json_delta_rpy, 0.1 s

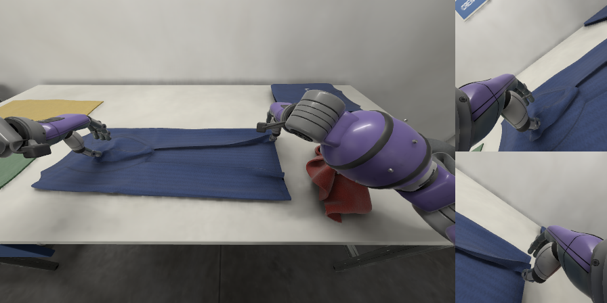R 586 -138 861, 31 -1 -95, 95 -5 31, 37, tips 15 21 124, 21 72 125, 4 73 125, -13 73 122. L 516 356 867, 28 -1 -96, -96 5 -28, 37, tips 15 -21 124, 21 -73 125, 4 -73 125, -12 -73 122. Base. Head 0 46. Camera 205 0 1160, 70 0 -72, 0 -100 0

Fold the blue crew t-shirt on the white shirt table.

{"right": {"position": {"x": -3.1, "y": -0.2, "z": 7.2}, "rotation": {"roll": 0.2, "pitch": 1.6, "yaw": 0.0}, "grip": 0.44, "thumb": {"thumb_x": 0.0, "thumb_y": -2.7, "thumb_z": 0.0}, "index": {"index_x": 0.0, "index_y": 1.6, "index_z": 0.0}, "middle": {"middle_x": 0.0, "middle_y": 2.1, "middle_z": 0.0}, "ring": {"ring_x": 0.0, "ring_y": 2.7, "ring_z": 0.0}}, "left": {"position": {"x": -0.1, "y": -1.0, "z": 5.9}, "rotation": {"roll": -0.2, "pitch": 1.5, "yaw": 0.0}, "grip": 0.45, "thumb": {"thumb_x": -0.1, "thumb_y": 1.9, "thumb_z": 0.0}, "index": {"index_x": 0.0, "index_y": -2.1, "index_z": 0.0}, "middle": {"middle_x": 0.0, "middle_y": -2.0, "middle_z": 0.0}, "ring": {"ring_x": 0.0, "ring_y": -2.7, "ring_z": 0.0}}}
